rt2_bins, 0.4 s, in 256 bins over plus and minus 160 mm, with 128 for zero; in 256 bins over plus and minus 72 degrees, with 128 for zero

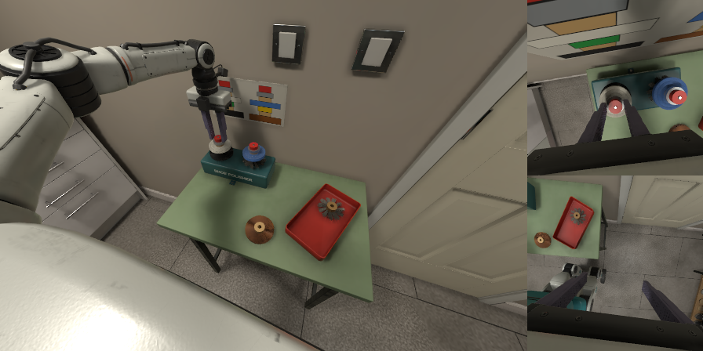R 320 -312 373, 0 0 -100, 0 -100 0, 128. L 587 394 161, 0 1 -100, 5 -100 -1, 40. Base. Head 22 48. Camera 143 30 546, 62 25 -74, 38 -93 0

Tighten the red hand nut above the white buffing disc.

0 128 128 128 128 128 128 0 128 128 127 127 128 213 175 128 128 128 128 128
